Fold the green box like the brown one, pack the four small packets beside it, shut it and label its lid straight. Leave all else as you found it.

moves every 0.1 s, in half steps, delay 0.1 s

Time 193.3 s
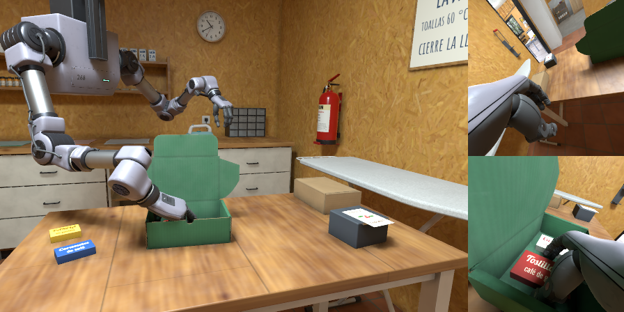C510 R458585451497594534597495524069t515504624i524588625m505589626r489540565l473537561e366531464 L487518586504600496428505569035t515478624i523428625m505428625r489460566l473462559e408505650

R500480500
R500458500l500500498
R500434497l500499497
R496416495
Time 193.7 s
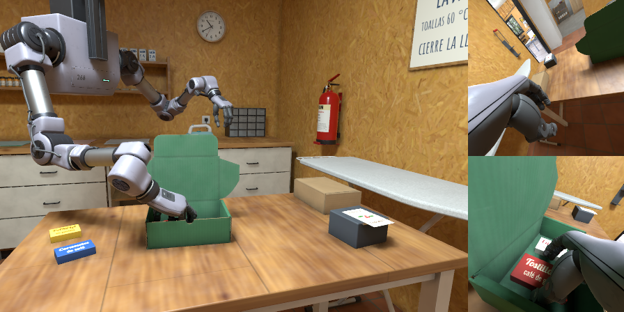C510 R458581451497594534597495524069t515504624i524588625m505589626r489540566l473538563e365531464 L487518586504600496428505569035t515478624i523428625m505428625r489460566l473462559e408505650

R484412481l500500498
R472424470l500500499
R479452478
hold
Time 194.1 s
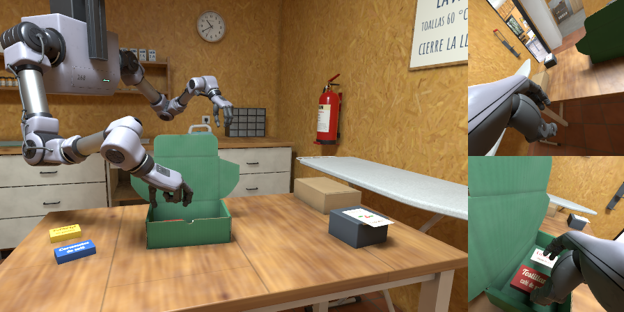C510 R454563447497594534597495524069t515504624i524588625m505589626r489540566l473538560e361531459 L487518587504600496428505569035t515478624i523428625m505428625r489460566l473462559e408505650

R502500501
hold
hold
hold
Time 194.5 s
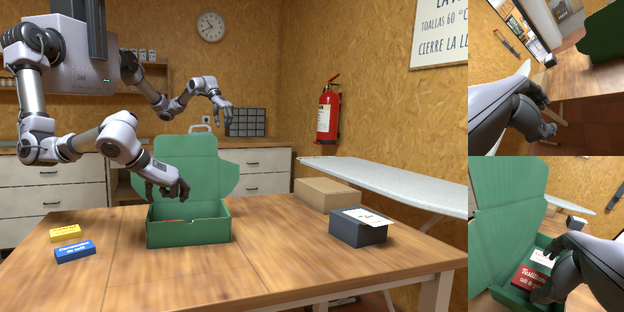C510 R454561447497594534597495524069t515504624i524588625m505589626r489540566l473537560e361530457 L487518587504600496428505569035t515478624i523428625m505428625r489460566l473462559e408505650

R467500484500522500500i500502500m500501500
R433502466500546500500
R413504460500554500500i500501500
R418502463500554500500
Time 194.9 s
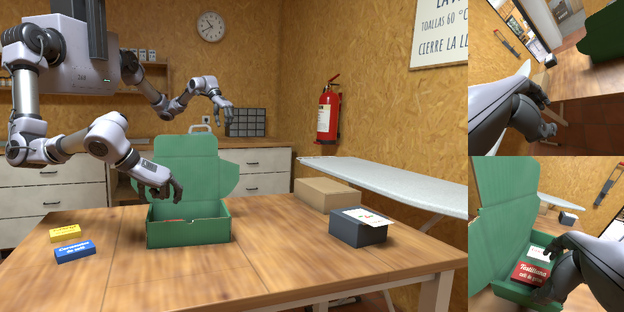C510 R447561443502594534600495507070t515504624i524590625m505589626r489540566l473537560e349532456 L487518586504600496428506569035t515478624i523428625m505428625r489460566l473462559e408505650

R423502464500554500500
R420504464500554500500
R420502464500554500500
R421502463500554500500
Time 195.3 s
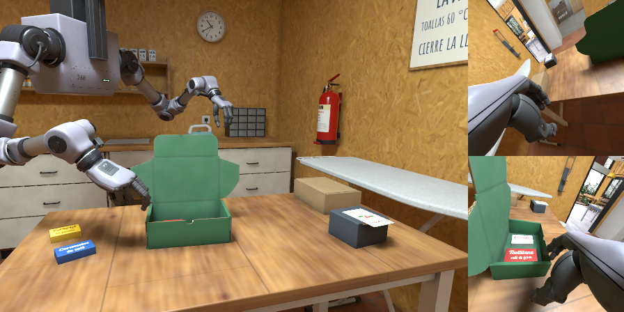C510 R430562434515594531595495468070t515504624i524590625m505589626r489540566l473537560e323530453 L487518586504600496428505569035t515478624i523428625m505428625r489460566l473462559e408505650

R424506465500552500500
R426512466500548500500
R432524468500538500500
R439536471500528500500
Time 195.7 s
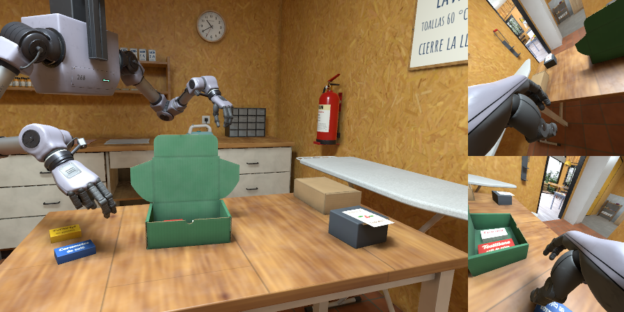C510 R414563426526594523575495434070t515504624i524590625m505589626r489540566l473537560e303523453 L487518586504600496428506569035t515478624i523428625m505428625r489460566l473462559e408505650

R447552474500520500500
R454560479499510502500
R474540488499504502500
R492514494500502500500
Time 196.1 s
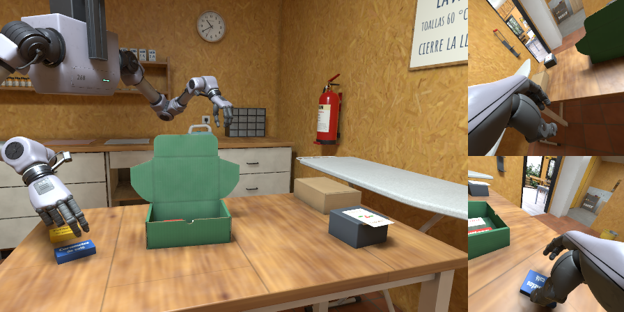C510 R402573421529594518565495424070t515504624i524590625m505589626r489540566l473537560e294518453 L487518587504600496428505569035t515478624i523428625m505428625r489460566l473462559e408505650

hold
R500500500
hold
hold
hold
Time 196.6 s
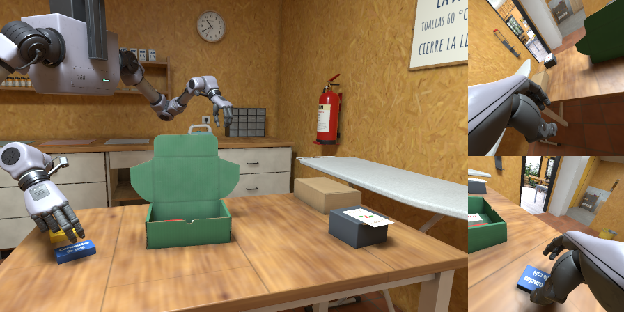C510 R401574420529594518564495423070t515504624i524590625m505589626r489540566l473537560e293518454 L487518586504600496428505569035t515478624i523428625m505428625r489460566l473462559e408505650

R502498501
hold
hold
hold
R500528500500502500500t500503500i500496500m500497500
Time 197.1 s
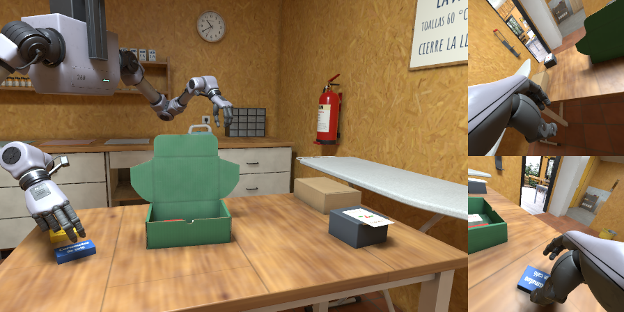C510 R401574420529594518564495423070t515504624i524590625m505589626r489540566l473537560e294518454 L487518586504600496428505569035t515478624i523428625m505428625r489460566l473462559e408505650

R500556500500504500500t500505500i499495500m500495500
R500558503i499495500
R500546500500502500500t500504500i500495500m500495500
R500524497t500504500i500495500m500495500
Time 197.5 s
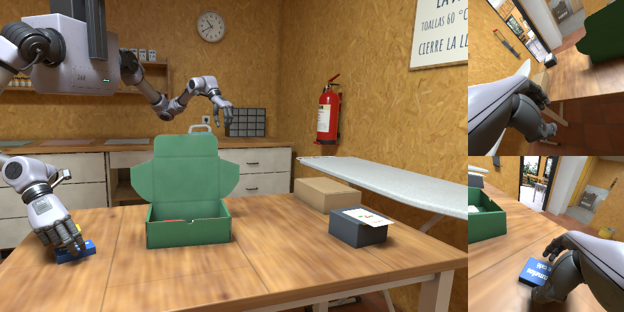C510 R401584420530594518563495422061t515509624i524585625m505585626r489540566l473537560e297523460 L487518587504600496428505569035t515478624i523428625m505428625r489460566l473462559e408505650

Rt500504500i500495500m500495500
R500500500t500504500i500495500m500495500
Rt500504500i500495500m500494500
Rt500504500i500495500m500494500
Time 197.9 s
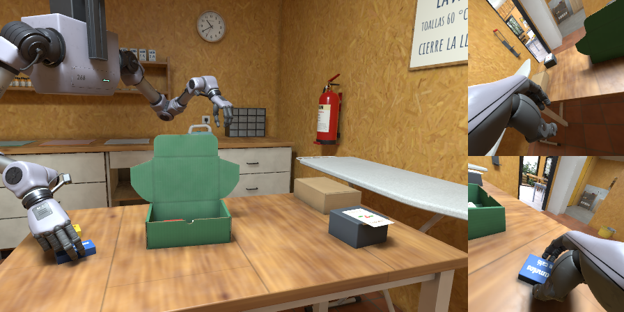C510 R401586420530594518562495422050t515513624i523578625m505579626r489540566l473537560e298524462 L487518586504600496428505569035t515478624i523428625m505428625r489460566l473462559e408505650

Rt500504500i500495500m500494500
Rt500502500i500499500m500499499
Rt501507500i500499500m500498499r500500499l500500499
Rt501512498i500497499m500496498r500500497l500500497
Rt501512498i500495499m500495498
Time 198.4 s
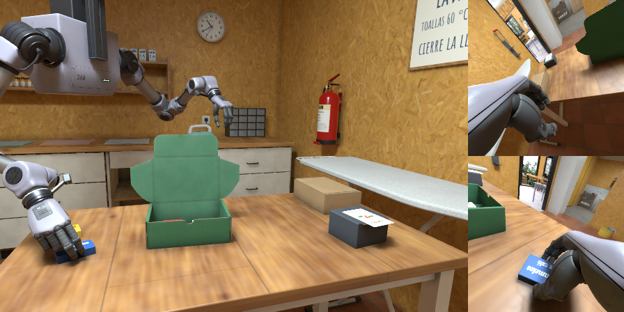C510 R401586420530594518562495422047t515514625i523576625m505576625r489540566l473537559e298524462 L487518586504600496428505569035t515478624i523428625m505428625r489460566l473462559e408505650

Rt500513498i499493499m500492498r500500497l500500497
Rt500512499r500500497l500500498
R502494501l500500498
R509466504500496500500m500493499r500500497l500500498
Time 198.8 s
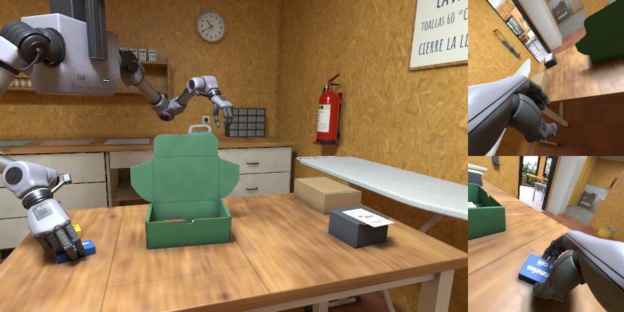C510 R401586420530594518562495422045t515515624i523575625m505575625r489540562l473537556e298524462 L487518586504600496428505569035t515478624i523428625m505428625r489460566l473462559e408505650

R523434509500490500500
R544418517500480500500m500494499r500501497l500501498
R569418528500470500500
R592442540500462500500
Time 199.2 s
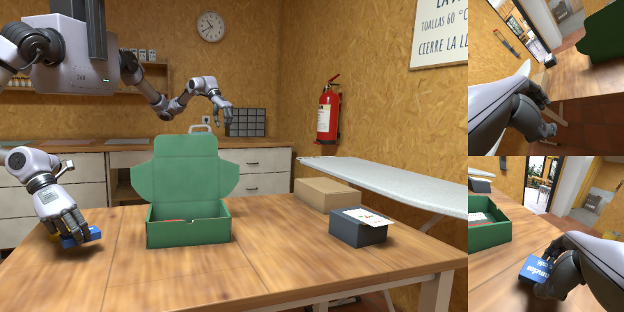C510 R406575422528594520568495427045t514515625i523575625m505575626r488540558l473538554e299522457 L486518586504600496428505569035t515478624i523428625m505428625r489460566l473462559e408505650

R606466547500456500500t502513498r500501499l500501498
R616484552500452500500
R617490550500450500500
R617490550500450500500r500501499l500501499
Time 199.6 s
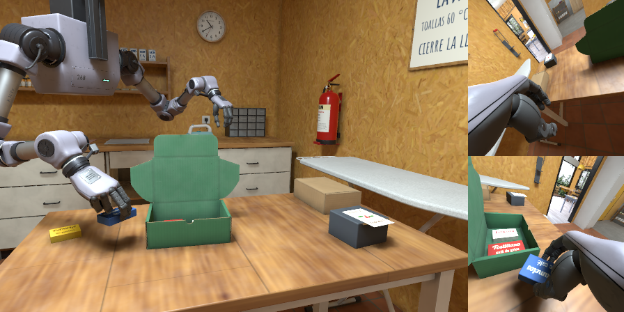C510 R428566433520594527588495452045t515515624i523575625m505575626r488542557l472539551e321532459 L487518587504600496428505569035t515478624i523428625m505428625r489460566l473462559e408505649

R620490552500450500500
R620492552500450500500
R620492552500448500500
R611494548500452500500
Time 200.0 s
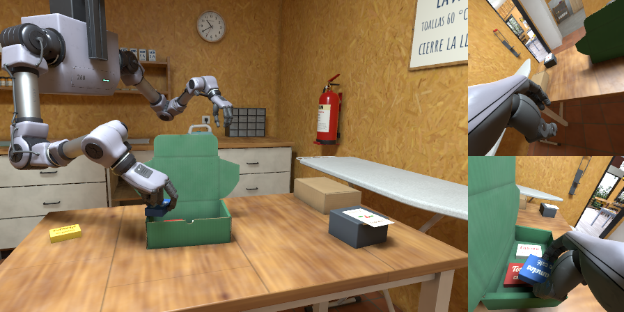C510 R454564444509594533599495488045t515515624i523575625m505575626r488543556l472540550e353534465 L487518587504600496428505569035t515478624i523428625m505428625r489460566l473462559e408505649

R605502546501456498500
R579522535500468497500
R548542522498480499500
R517560510
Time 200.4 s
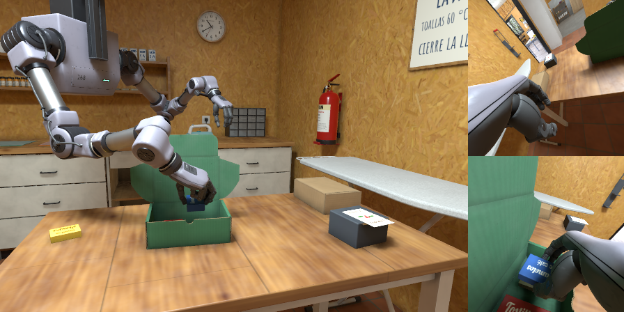C510 R475565454498594535598495520045t515515624i523575625m505575626r488543556l472540550e381525467 L487518586504600496428506569035t515478624i523428625m505428625r489460566l473462559e408505649

R504566501500498500500
R498556499
R500536497
R500518497
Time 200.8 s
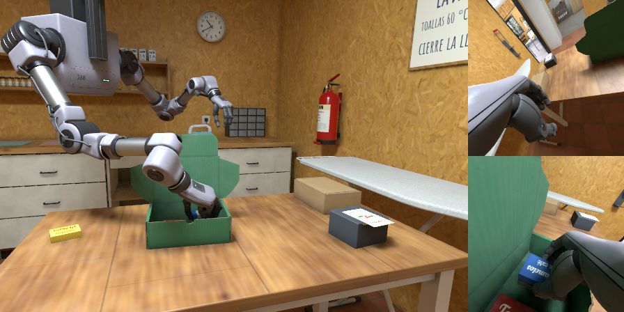C510 R477578456496594535597495524045t515515624i523575625m505575626r488543556l472540550e385522466 L487518586504600496428505569035t515478624i523428625m505428625r489460566l473462559e408505650

hold
R500500500
hold
Rt500509499i500496500m500495499
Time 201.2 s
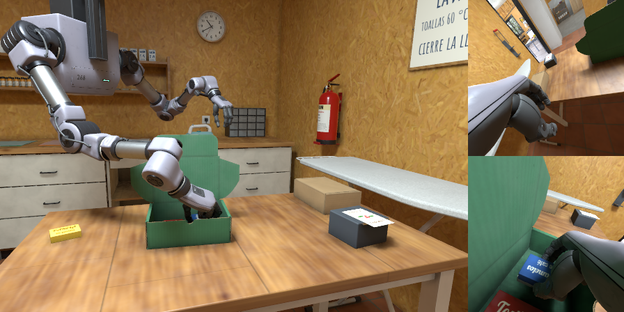C510 R477580455496594535597495524045t515515624i523575625m505575626r488543556l472540550e386522466 L487518586504600496428505569035t515478624i523428625m505428625r489460566l473462559e408505650

Rt500503500i500499500m500498500
Rt500499500i500500499m500501500
Ri500501500
Rm500501500
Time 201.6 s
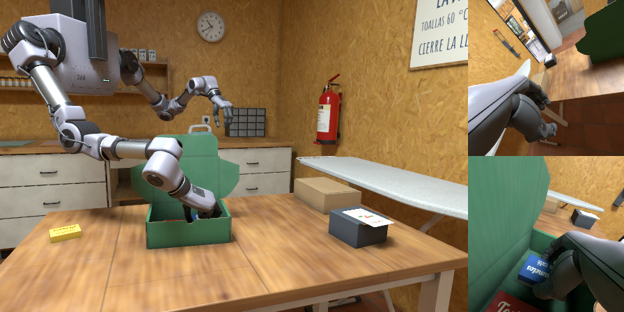C510 R477580455496594535597495524047t515514625i523576625m505576626r488543556l472540550e386522466 L487518586504600496428505569035t515478624i523428625m505428625r489460566l473462559e408505650

Rt500499500i500501500m500501500
Rt500497500i500503500m500503500
Rt500493500i501507500m500508500r500499503l500499503
Rt500495500i501507500r500499505l500499504
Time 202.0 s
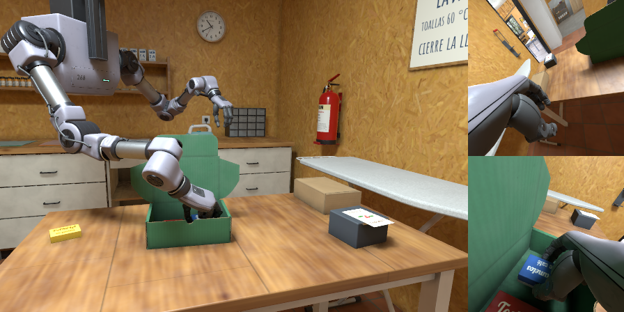C510 R477580455496594535597495524051t515512624i523578625m505578626r488543556l472540550e386522466 L487518586504600496428505569035t515478624i523428625m505428625r489460566l473462559e408505650

Rt500498500m500505499r500499505l500499505
Rt500501500r500499505l500499505
Rr500499505l500499504
Rr500499504l500499503
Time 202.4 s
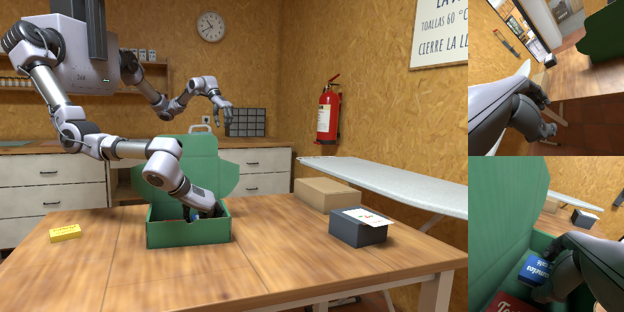C510 R477580455496594535597495524062t515508624i524584625m505585625r488541562l473539556e386522466 L487518586504600496428505569035t515478624i523428625m505428625r489460566l473462559e408505650

hold
Rl500500501
Rr500500501l500500501
R500498500
R500486500
R498468499
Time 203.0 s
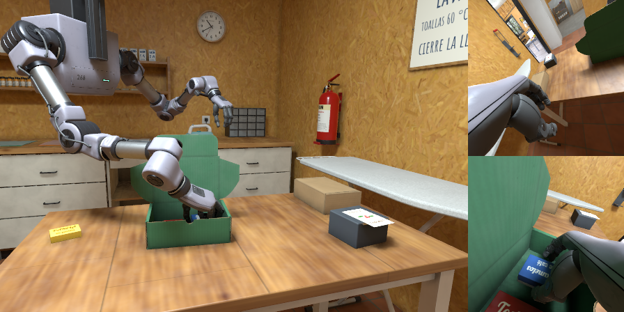C510 R477580455496594535597495524061t515509625i524584625m505585625r489540566l473538559e386522466 L487518586504600496428505569035t515478624i523428625m505428625r489460566l473462559e408505650

R498448499
R496434495
R484428481
R472436470
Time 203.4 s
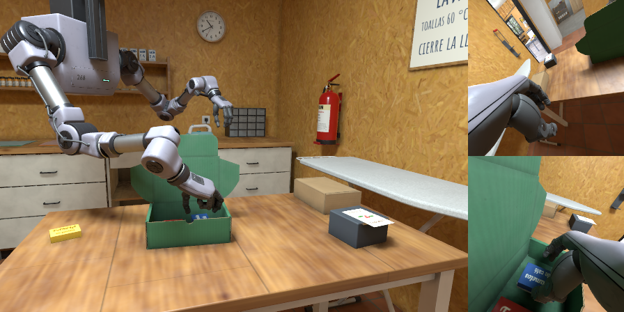C510 R477570455497594535597495524061t515509625i524584625m505585625r489540566l473538560e384523467 L487518587504600496428505569035t515478624i523428625m505428625r489460566l473462559e408505650

R478462476
R493488493
hold
R502500501
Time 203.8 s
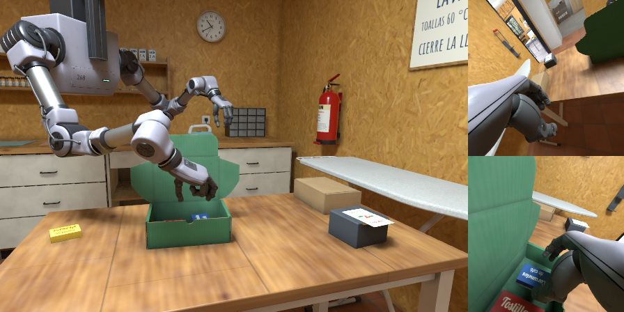C510 R473561450497594535597495524061t515509625i524584625m505585625r489540566l473538560e380524463 L487518586504600496428505569035t515478624i523428625m505428625r489460566l473462559e408505650

R491500496t500498500i500502500m500502500
R451498479t500495500i500505500m500505500
R404498462
R379498452
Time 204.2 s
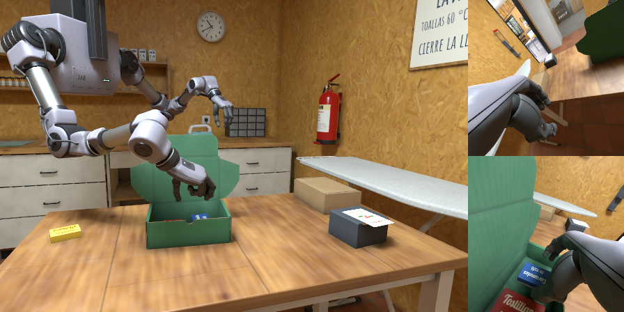C510 R469561449497594535597495524065t515507625i524587625m505587625r489540566l473538560e377526461 L487518587504600496428506569035t515478624i523428625m505428625r489460566l473462559e408505650

R376498453500500500500
R379496452
R381498453
R378498454
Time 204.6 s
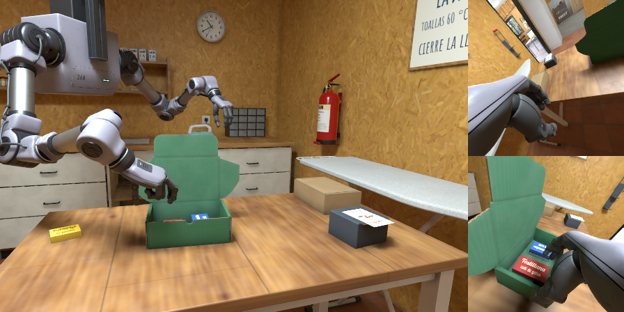C510 R443560439497594534597495523071t515504625i524589625m505590625r489540566l473538560e349529448 L487518587504600496428505569035t515478624i523428625m505428625r489460566l473462559e408505650

R381498456502502501500
R393498464502510501500
R406498476500518500500
R425502495500528500500
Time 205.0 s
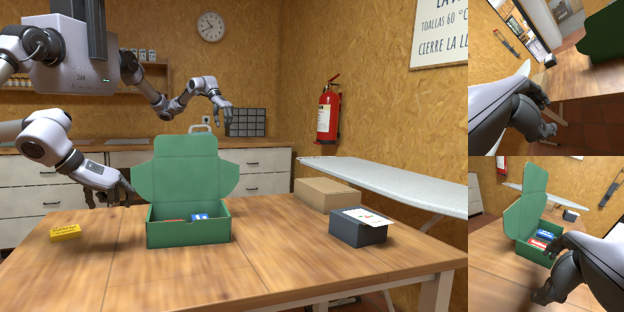C510 R418560430498594534598495520071t515504625i524589625m505590625r489540566l473538560e317512428 L487518586504600496428506569035t515478624i523428625m505428625r489460566l473462559e408505650

R437504509502538501500
R452504522502546501500
R459504532501552498500
R463504537501554498500
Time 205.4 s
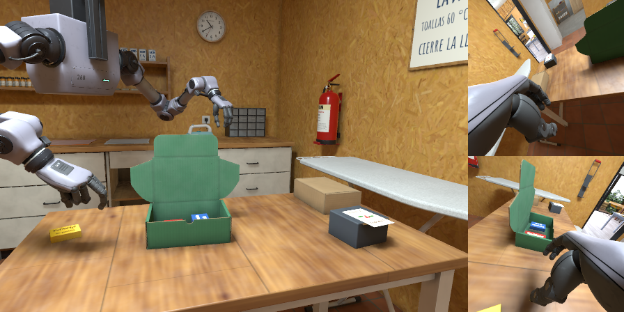C510 R404560430506594533600496493071t515504625i524589625m505590625r489540566l473538560e299491420 L487518586504600496428506569035t515478624i523428625m505428625r489460566l473462559e408505650

R460504538501556498500
R464504533500556500500
R465506531500556500500
R462508532498554499500
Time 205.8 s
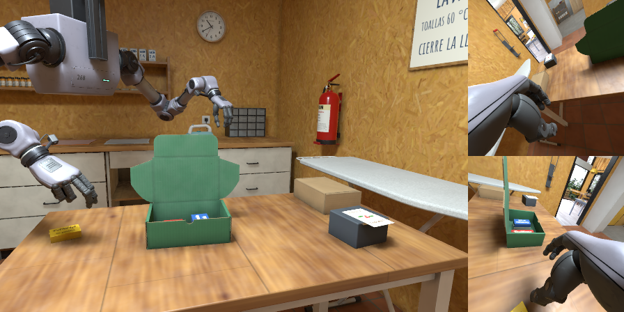C510 R396561438520594529589495454071t515504625i524589625m505590625r489540566l473538560e285501440 L487518586504600496428506569035t515478624i523428625m505428625r489460566l473462559e408505650

R461512531498550499500
R461524523499540502500
R460538518499532502500
R457552511500520500500
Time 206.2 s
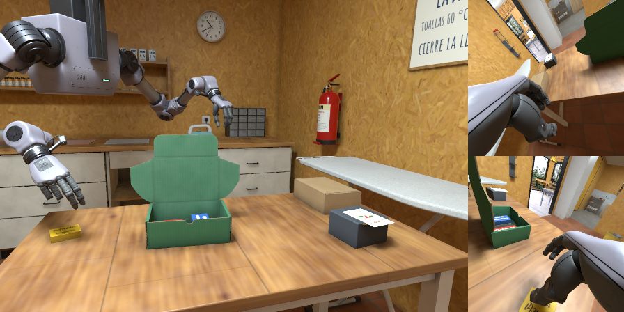C510 R388564444529594519566495425071t515504625i524589625m505590625r489540566l473538560e279513476 L487518587504600496428505569035t515478624i523428625m505428625r489460566l473462559e408505650

R456560506500510500500
R473540500
R491514499
hold
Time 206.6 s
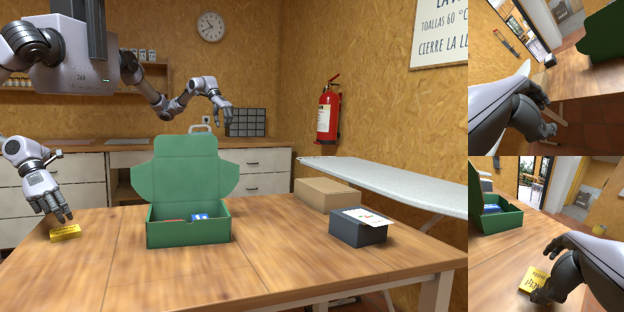C510 R380574445531594516559495419071t515504625i524589625m505590625r489540566l473538560e277511486 L486518586504600496428505569035t515478624i523428625m505428625r489460566l473462559e408505650

R500500500
R500504500t500501500i500498500m500498500
R497528500t500505500i499495500m500495500
R494552501i499495500
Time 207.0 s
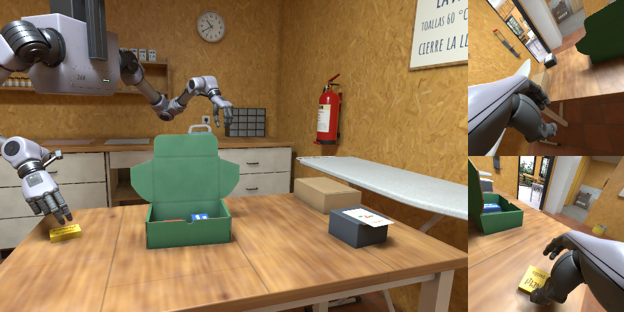C510 R380575445531594516559495419070t515504625i524589625m505590625r489540566l473538560e277511486 L487518586504600496428505569035t515478624i523428625m505428625r489460566l473462559e408505650

R496556502t500504500i499495500m500495500
R500544500t500504500i500495500m500495500
R500524500t500504500i500495500m500495500
R500508500t500504500i500495500m500495500
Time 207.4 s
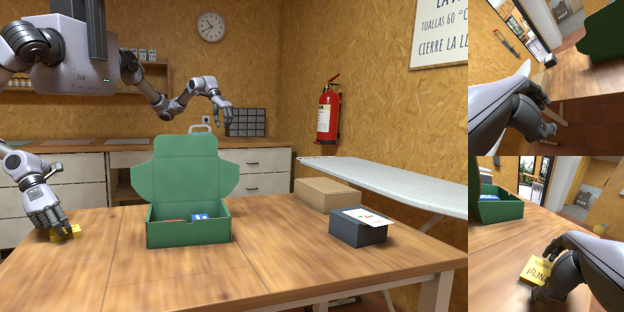C510 R380585446530594516559495419059t515509625i524582625m505583625r489540566l473538560e280514488 L487518587504600496428505569035t515478624i523428625m505428625r489460566l473462559e408505650

Rt500504500i500501500m500495500
Rt500499500i500501500m500495500
Rt500502500i500498500m500499500
Rt500507500i500495500m500498500r500500498l500500499
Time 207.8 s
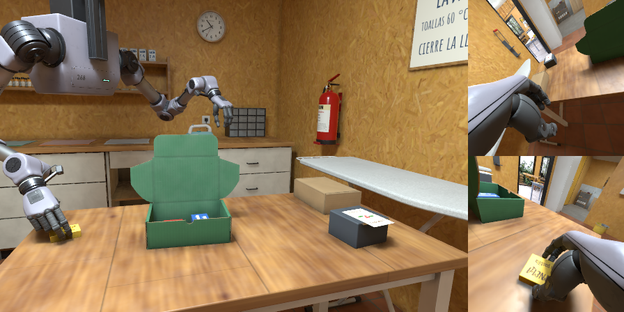C510 R380586446531594516559494419054t515511625i524581625m505579625r489540566l473538560e280515488 L487518586504600496428505569035t515478624i523428625m505428625r489460566l473462559e408505650

Rt501513499i499494500m500497499r500500497l500500497
Rm500496499
Rt501512498i499493499m500494498r500500497
Rm500493499r500500497l500500498
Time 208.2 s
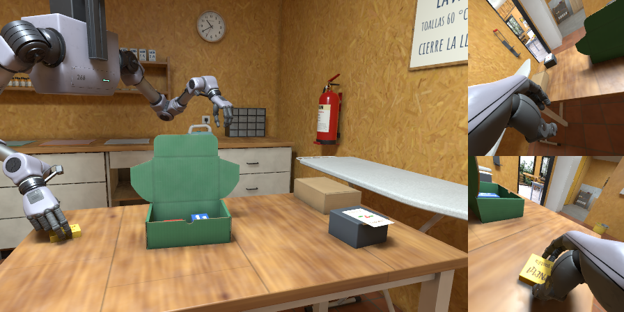C510 R380586446530594516559495419051t515513625i523579626m505579625r489540563l473538557e280515488 L487518586504600496428505569035t515478624i523428625m505428625r489460566l473462559e408505650

Rl500500498
Rt500512499m500494499r500500497l500500498
R501494498500498500500m500495499l500500498
R505466496500494500500
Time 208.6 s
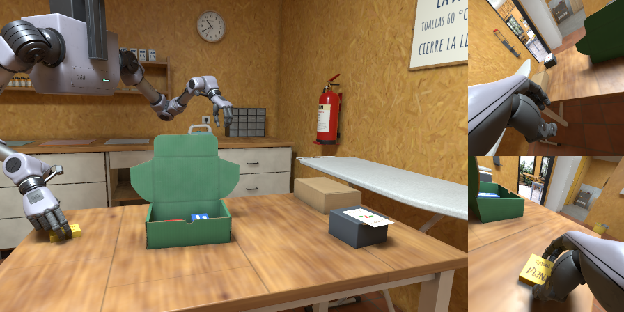C510 R380586446530594516559495419051t515512624i523578625m505578625r489541560l473538555e280515488 L487518587504600496428505569035t515478624i523428625m505428625r489460566l473462559e408505650

R509434491500490500500t501513499r500501497l500501498
R519412484500478500500
R530414479500468500500
R540438472500458500500t502513499r500501499l500501499
